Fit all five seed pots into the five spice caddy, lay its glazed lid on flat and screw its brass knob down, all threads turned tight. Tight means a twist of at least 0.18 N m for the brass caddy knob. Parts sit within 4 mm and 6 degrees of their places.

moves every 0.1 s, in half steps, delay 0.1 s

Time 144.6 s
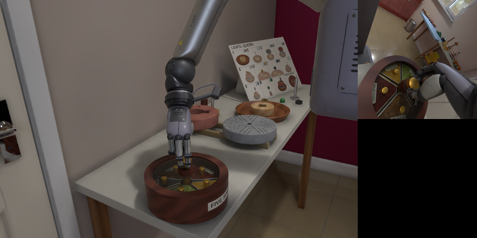C521 R496578393500600500484500401023t512521604i520556606m506557605r492534552e535473428

R501500498500618500500i499495498r500500498e559554642
R503500499501622496500m499497499r500500498e561604659
R502500501501626496500e550634636
R501498503500634500500t503513497i500497500r500501498
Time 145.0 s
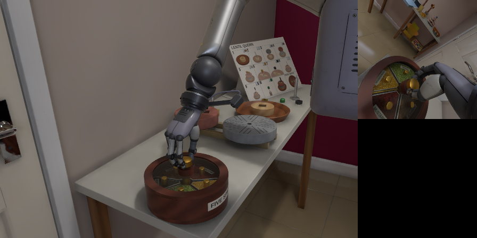C521 R497578392501600500427501432022t511520605i520554605m505556605r492534549e543479447

R499496502499640502500e492612531
R499496502499642504500
R498496499501642503500t502510497i499494498m500494498r500501499
R498496499501642503500
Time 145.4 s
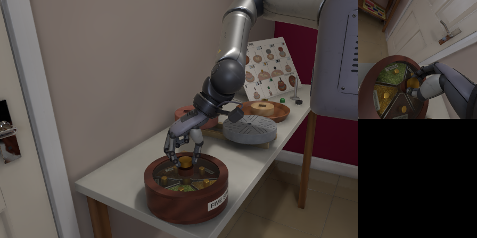C521 R497578393501600499401501515022t513522604i520556606m505557605r492535547e542501454

R498498499501642503500
R500496500502640501500
R503496499502638501500t501512497i499496499m500496499r500501500
R503496499503634499500
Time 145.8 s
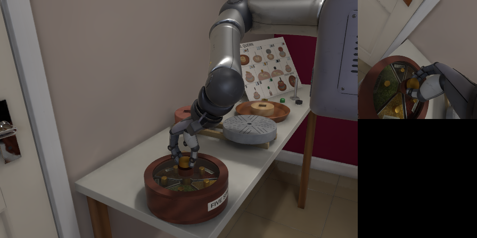C521 R496578393500600499444501583022t513521604i520555605m505556605r492536547e531509442

R503496499502610501500
R503496499502578501500
R503496499502544501500t501510498i499497499m500496499
Rt501508499m500497499
